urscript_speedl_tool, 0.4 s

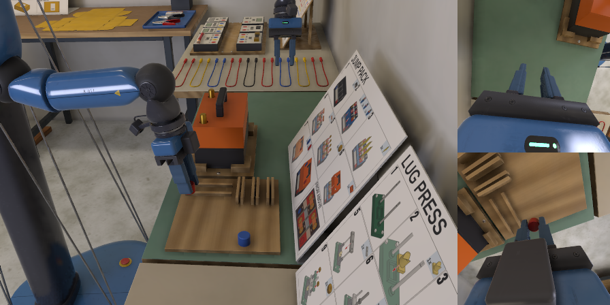R -106 501 726, 19 98 -7, -31 -1 -95, 23. L 149 411 1213, -4 91 -40, -100 0 9, 32. Base. Camera 570, -2 51 86, 100 4 0

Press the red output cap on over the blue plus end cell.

speedl(in_tool([-0.003, -0.190, -0.145, 0.06, 0.00, -0.25]), a=5) # right
rq_move(226) # right
speedl(in_tool([0.000, 0.000, 0.000, 0.00, 0.00, 0.00]), a=5) # left
rq_move(169) # left
set_base([0.000, 0.000, 0.000])
